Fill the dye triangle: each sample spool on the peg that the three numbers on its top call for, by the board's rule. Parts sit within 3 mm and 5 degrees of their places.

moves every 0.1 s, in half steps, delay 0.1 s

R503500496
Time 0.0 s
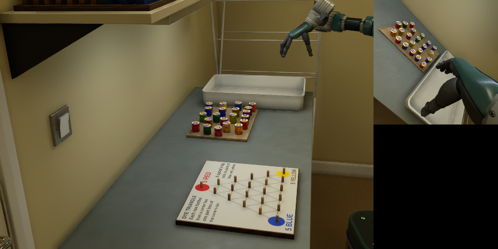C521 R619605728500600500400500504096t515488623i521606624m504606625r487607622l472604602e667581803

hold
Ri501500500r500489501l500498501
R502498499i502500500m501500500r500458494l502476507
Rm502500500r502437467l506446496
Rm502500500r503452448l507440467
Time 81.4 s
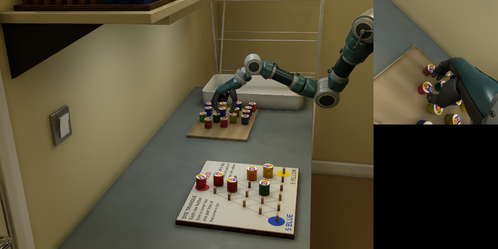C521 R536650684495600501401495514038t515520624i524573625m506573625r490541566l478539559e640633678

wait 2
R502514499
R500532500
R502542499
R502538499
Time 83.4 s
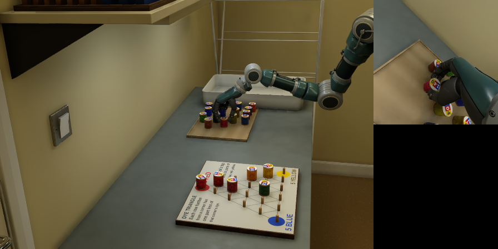C521 R536659684494600501401494512025t515528624i524568625m507568625r490541564l479539557e642635676

R501430493500494500500r500500497l500500498
R500412482500488500500r500500497l500501498
R496422448500484500500m500493498r500500497l501501498
R490446415500482500500
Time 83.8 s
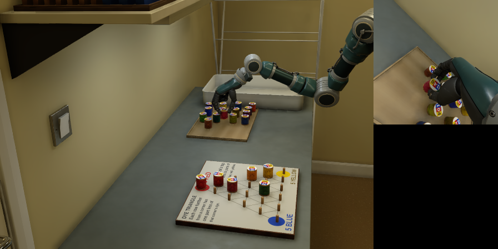C521 R536648683495600500400495508024t515527624i524567625m506567625r490540560l479540555e639632680

R486474390500484500500t500513497r500501498l500501498
R485490384500484500500
R487498383500484500500
R488498385500484500500r499501498l500501499
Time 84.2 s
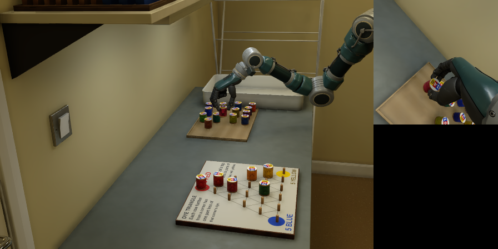C521 R534641664495600500400495497024t515527624i524567625m506567625r490541558l479541552e633631677

R488498385500484500500
R488498385500484500500
R488498385498484501500
R488498385498484501500
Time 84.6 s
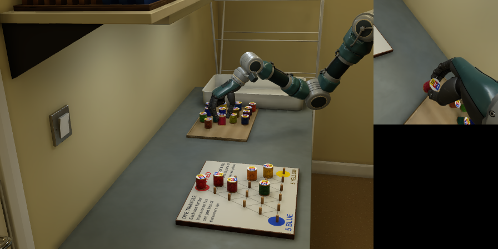C521 R531641641495600500401495486024t515527624i524566625m506567625r490542556l478542551e626632670

R488500385498482501500
R487498387500482500500e461498441
R489498387500484500500
R488498385500484500500
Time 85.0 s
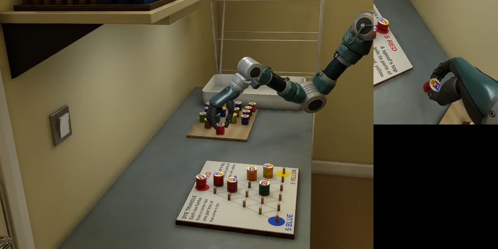C521 R528641618495600499404495474024t515527624i524566625m506567625r490542556l478542551e618631660

R488498385498484501500
R487498387498484501500
R489498387498484501500
R488498385499484503500
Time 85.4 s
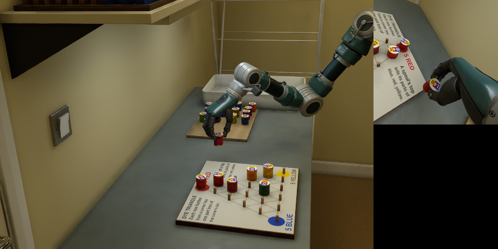C521 R525641595496600498407495464024t515527624i524566625m506567625r490542556l478542551e611630647

R488498385499484503500
R489498387500484500500
R489496387500484500500
R489498387498484501500
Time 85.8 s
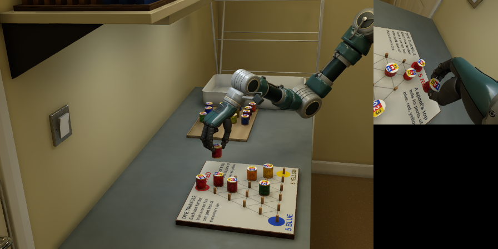C521 R522641571495600498412495454024t515527624i524566625m506567625r490542556l478542551e605625632

R491500396498484501500
R492500410498484501500
R496500435498486501500
R498502456498490501500
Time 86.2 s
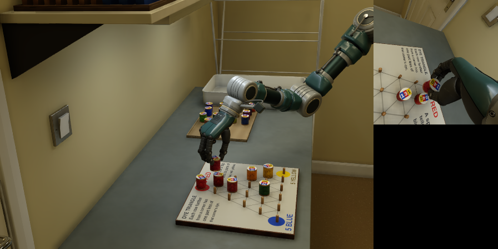C521 R520641550496600498417495444024t515527624i524566625m506567625r490542556l478542551e601618618

R501502479
hold
Rt499513497r500501500
hold
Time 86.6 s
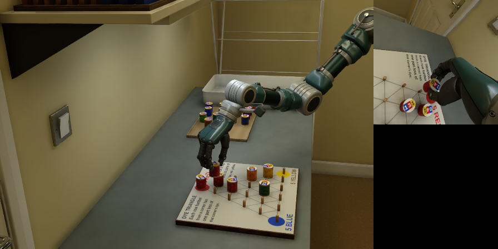C521 R519642544496600497420495440024t515527624i524566625m506567625r490542556l478542551e600616614

hold
hold
hold
R504498503
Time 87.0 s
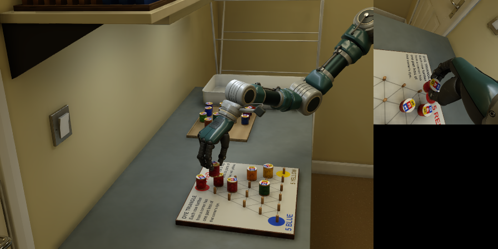C521 R519642545496600497420495440024t513527624i524566625m506567625r490543556l478542551e600616614

hold
Rt502514497i499494499
hold
R504500500
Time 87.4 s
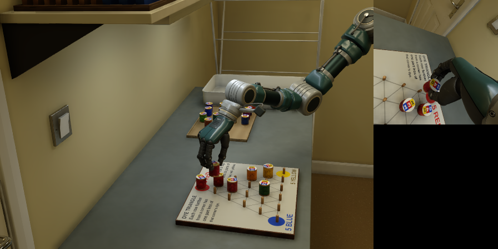C521 R519642545496600496420495440024t513527624i524566625m506567625r490543556l478542551e600616614

hold
R504510500
R505528497
R506542499
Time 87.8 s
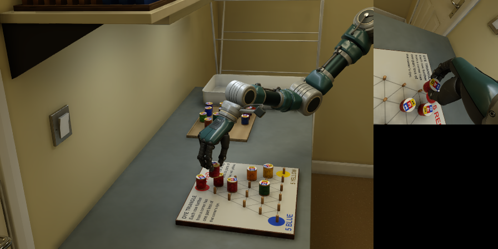C521 R519643545496600497420495440024t514527624i524566625m506567625r490543556l478542551e600616614

R504544500
R503538501
R504534498
R504530498
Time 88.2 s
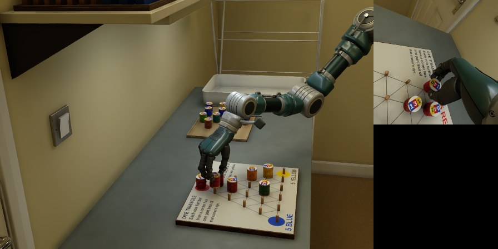C521 R519652545496600497420495440024t514527624i524566625m506567625r490543556l478542551e602618615

R504526500
R503520501
R503514501
R504508500
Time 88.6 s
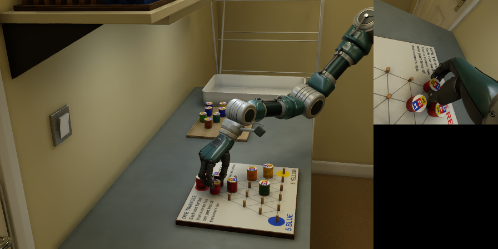C521 R519657545496600497420495440024t514527624i524566625m506567625r490543556l478542551e603619615

R504502500
hold
hold
Rt501507498i499497499m500497499
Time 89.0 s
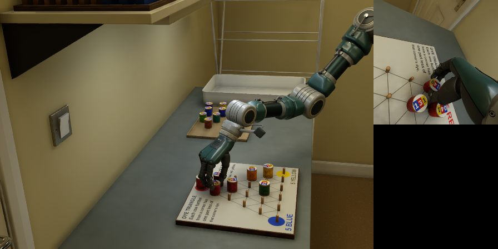C521 R519658545496600496420494440024t514527624i524566625m506567625r490543556l478542551e603619615

R504500500500502500500t501500500i500500501m500499500
Rt500499500i500501500m500501500
R504498500500502500500t500499500i500501500m500501500
R503480501t500498500i500502500m500502500
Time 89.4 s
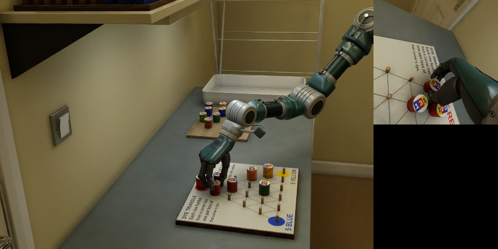C521 R519658545496600496419495441027t514526625i524568626m506569626r490543556l478542551e603619615

R503460505501502502500t500497500i500503500m500503500
R501440529501508502500t501494500i500505500m500506500r500499502l500498502
R503436559500512500500m500504500r500498506l500499503
R504442590500514500500t501497500m500501500r500500505l501498505
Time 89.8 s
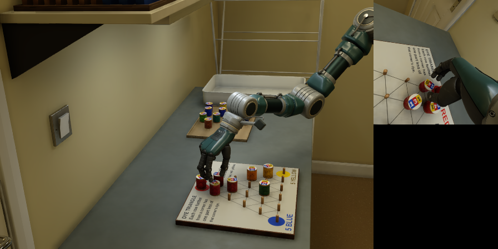C521 R519650548495600497417494444036t514521625i524572626m506574626r490542558l478541552e603619616

R504454608500516500500r500499503l500499503
R504464617502516499500r500500502l500500503
R503468620500516500500r500500502l500500502
R503472620500516500500r500500502
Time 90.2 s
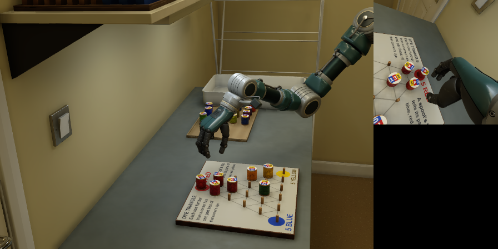C521 R519641569495600498412494453039t515520624i524574626m506573626r490541562l478540557e603623628

R503476620502516499500r500500502l501500501
R505478619502516499500r500500502l501500501
R504482622500516500500
R504488622500514500500r500499501l500499501
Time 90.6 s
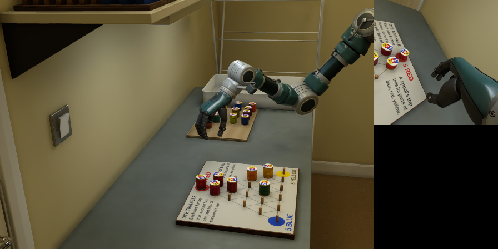C521 R519637593495600498407494463039t515520624i524574626m506573626r490541565l479540558e606626643

R504492622502514499500r500499501
R504496622502516499500
R504500622500516500500
R504504622500516500500
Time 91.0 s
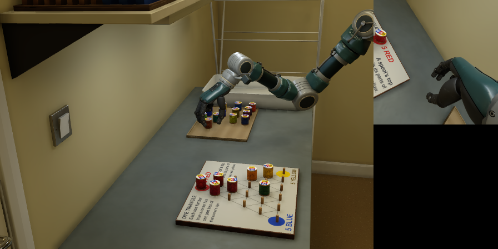C521 R520635618495600499404494473039t515520624i524574626m506573626r490540566l478539559e610627657

R505508619500516500500
R503514620502516499500
R503518620502516499500
R503522620500516500500
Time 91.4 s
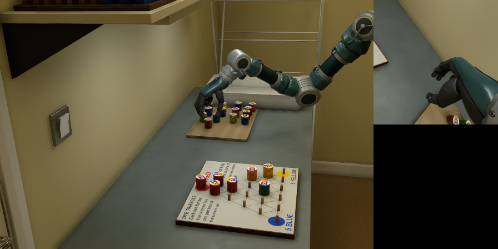C521 R520638642495600499401495484039t515520624i524574626m506573626r490540566l478539559e616627668

R505524619500516500500
R507528618500516500500
R506528616503516501500
R505530605501516502500
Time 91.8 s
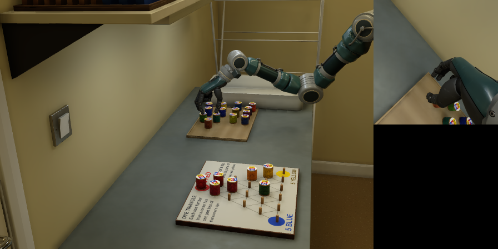C521 R520643666495600499400495495039t515520624i524574626m506573626r490540566l478539559e622627675

R502528591501514502500
R504526563500512500500
R503520541502510499500
R503512519
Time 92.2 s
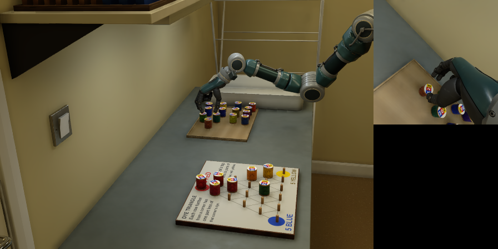C521 R520649683495600500400495504039t515520624i524574626m506573626r490540566l478539559e625627679

R503504505
hold
hold
hold
hold
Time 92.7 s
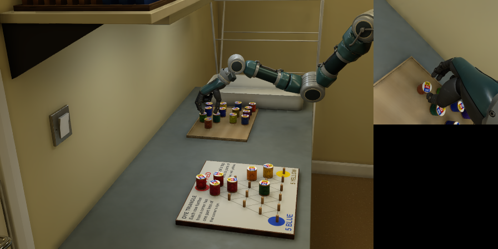C521 R520650684495600501400495506039t515520624i524574626m506573626r490540566l478539559e625627679

hold
R503498496
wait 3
R502516499
R500532500
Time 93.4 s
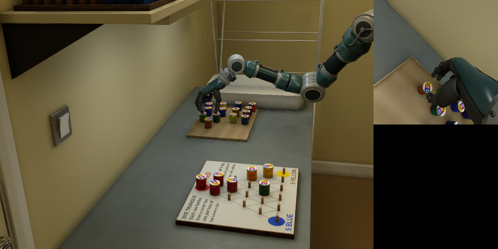C521 R520650684495600501400495506039t515520624i524574626m506573626r490540566l478539559e625627679

R502542499
R502536499
R502528499
R502518499
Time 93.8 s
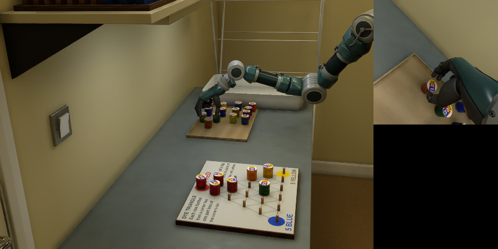C521 R520657684495600500400495506039t515520624i524574626m506573626r490540566l478539559e627628678

hold
R504502500
hold
hold
hold
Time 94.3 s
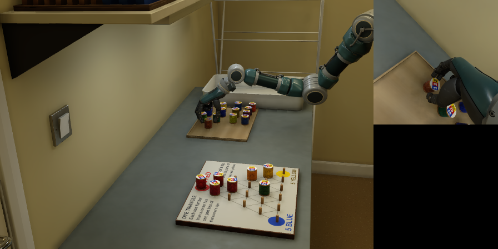C521 R520660684495600501400495506039t515520624i524574626m506573626r490540566l478539559e627629677

Rt500506500i500492500m500494500
R502498499500498500500t500512500i500488500m500488500
Rt500504499i500497499m500498499
R502498499500496500500t501508498i499496498m500497498r500500498l501500499
Rt501513497i499495498m500496498r500500497l501500497
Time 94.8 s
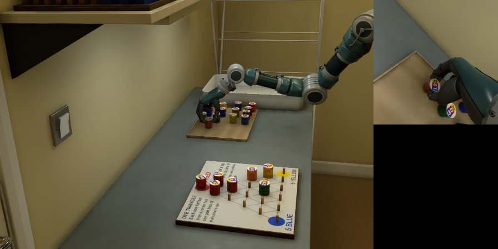C521 R520660684495600501400495505026t515525625i524566626m506567626r490540566l478539559e627629677

R503494501t501514497i499493498m500493498r500500497
R503478501i499493498r500500497l501500497
R504456498501498502500i499492498m500493498r500500497
R503428494500490500500r500500497l500501498e483484511
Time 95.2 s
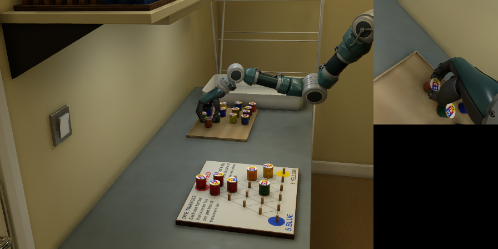C521 R520659684495600500400495504024t515527624i524566625m506567625r490540563l479539556e627628678

R506412481500484500500r500500497l500500498e479478515
R511422447500480500500
R519450411500478500500r500501497l500501498
R524476386500478500500
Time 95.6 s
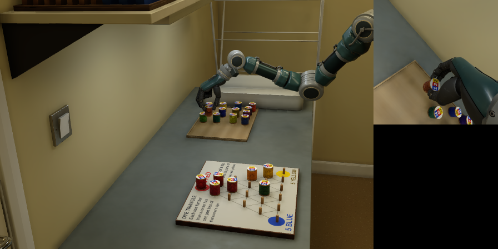C521 R520644680494600500400495494024t515527624i524566625m506567625r490540559l479539554e624625680

R524490382500478500500
R524498382499478498500t501514496r500501499l500501499
R524500382497478499500
R526498381498478501500
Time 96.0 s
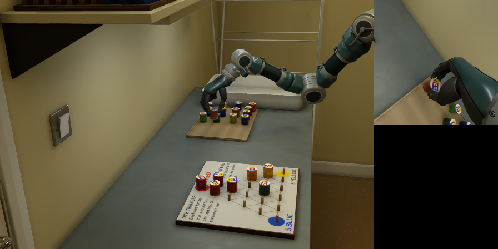C521 R525641657495600500402495479024t515527624i524566625m506567625r490541557l478541552e624628676

R526498381498478501500r499501499l500501499
R526498381500478500500
R524500382500478500500
R524498382500480500500
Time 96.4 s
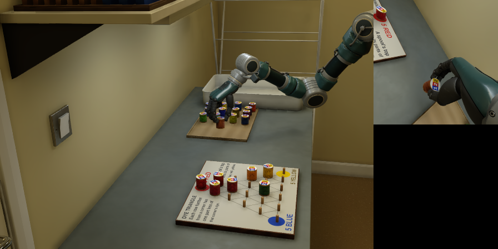C521 R530641633495600499407495465024t515527624i524566625m506567625r490542556l478542551e623630670

R524498382498480501500
R526498381497478499500
R527498382497478499500
R525498383500478500500
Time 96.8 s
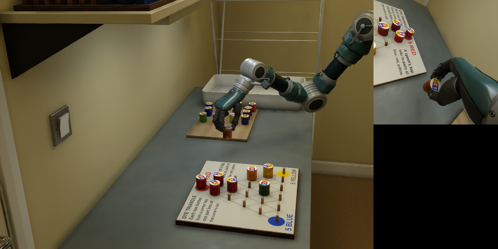C521 R535641609495600498413495452024t515527624i524566625m506567625r490542556l478542551e619631662

R524498382500478500500e480504436
R524498382500478500500
R526498381498478501500
R527498382498478501500
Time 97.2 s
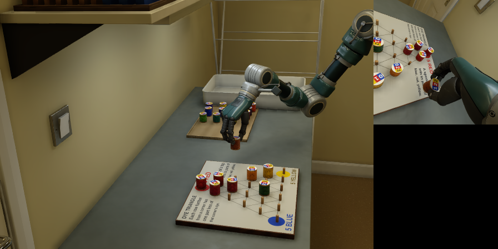C521 R539641585496600497421495439024t515527624i524566625m506567625r490542556l478542551e615632649

R526498385498478501500
R524498393500480500500
R521502406500480500500
R515502429498482501500
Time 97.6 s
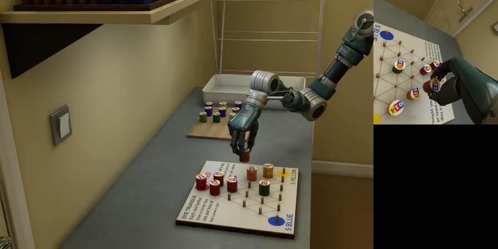C521 R544641563496600497431495428024t515527624i524566625m506567625r490542556l478542551e611630636

R511504456498486501500
R508502480
R505500493
hold
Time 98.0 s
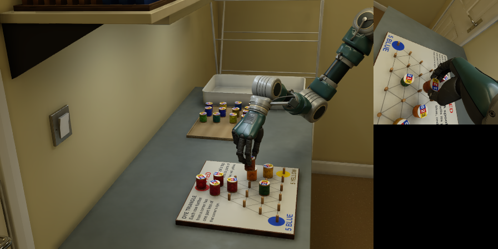C521 R546642552497600496438495422024t515527624i524566625m506567625r490542556l478542551e610629630

hold
R502518504
R502538504
R502550504
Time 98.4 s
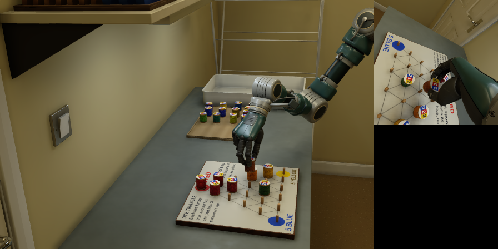C521 R546643552496600496438494422024t515527624i524566625m506567625r490542556l478542551e610629630

R503542501
R503536501
R504532500
R503528501
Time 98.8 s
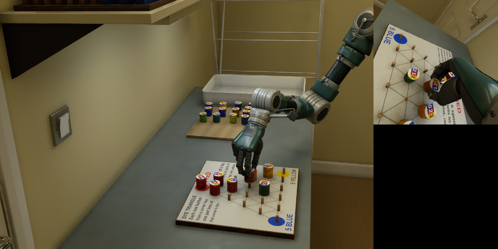C521 R546653552497600496438495422024t515527624i524566625m506567625r490542556l478542551e613631632

R502524499
R503518501
R504512500
hold
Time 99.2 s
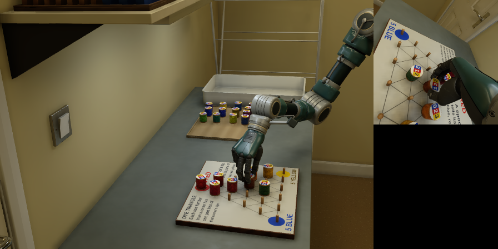C521 R546657552497600496438495422024t515527624i524566625m506567625r490542556l478542551e615632632

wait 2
Rt500507498i499497499m500497499
R502500499500502500500t501500500i500499500m500499500
Rt500499500i500501500m500501500
R503496501500502500500t500499500i500502500m500502500
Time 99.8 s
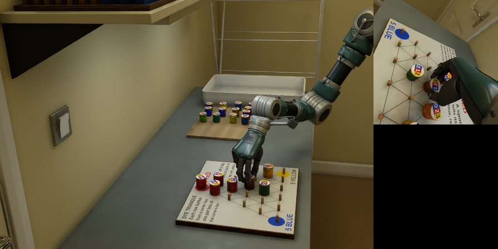C521 R546658552497600496437495422026t515526624i524567625m506567625r490542556l478542551e615633633

R503480501t500498500i500502500m500503500
R503458505500502500500t500498500i500503500m500503500
R501436524500506500500t500497500i500503500
R499424550500512500500r500498503l500499501
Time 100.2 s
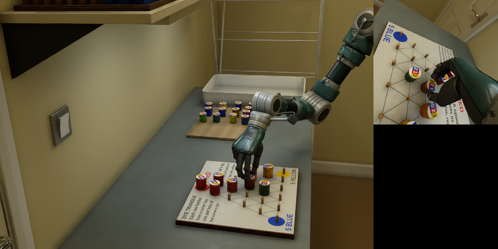C521 R546653553497600496437495423031t515524624i524570625m506571625r490542556l478542551e614632632

R497424576500514500500m500501500r500498506l501498505
R495430595500514500500l500498504
R496438606500514500500l501498505e497496555
R496442610500516500500i500501500r500500502l501499504e499496555
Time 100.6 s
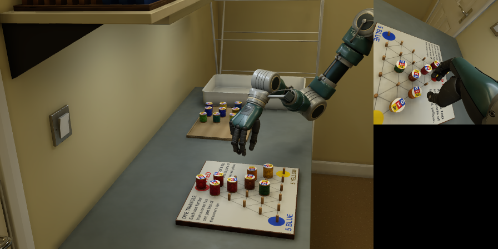C521 R544639569496600496430494429034t515522624i524571625m506572625r490540561l478540555e612631640

R496446610502514499500r500500502l501500504e500492556
R495450613502514499500r500500502l500500502
R498456614502514499500r500500502l500500501
R499462615500514500500r500500502
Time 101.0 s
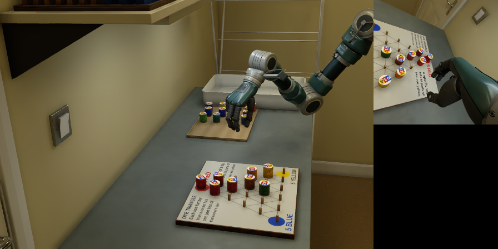C521 R543628591496600496423494437035t515522624i524572625m506572625r490540564l478539559e612630651

R500468617500514500500
R502474621500514500500
R504484622502514499500
R504492622502516499500
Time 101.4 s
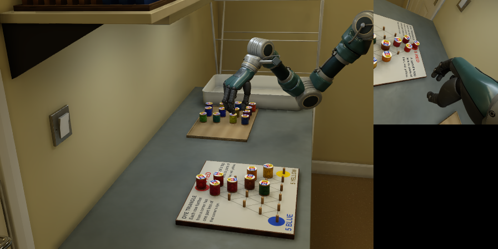C521 R542623615495600496417494445035t515522624i524572625m506572625r490540566l478539559e616628664

R504502622502516499500e537504542
R506510621500514500500e543508534
R508520620500514500500
R510528619502514499500
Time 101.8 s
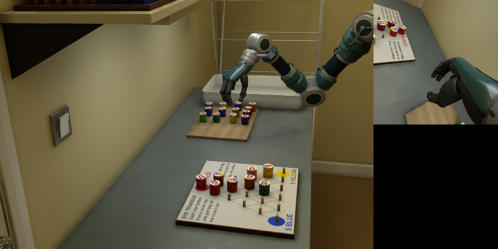C521 R543623639495600497412494453035t515522624i524572625m506572625r490540566l478539559e623629673

R511534616503514501500
R511540613503514501500
R513546613500516500500
R512550611500516500500
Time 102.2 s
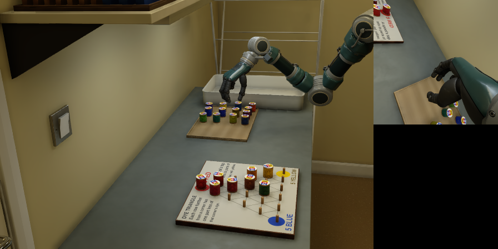C521 R544631663495600498408495462035t515522624i524572625m506572625r490540566l478539559e633631678

R513554608500514500500
R513556604503514501500
R513554595503514501500
R511550582502514499500
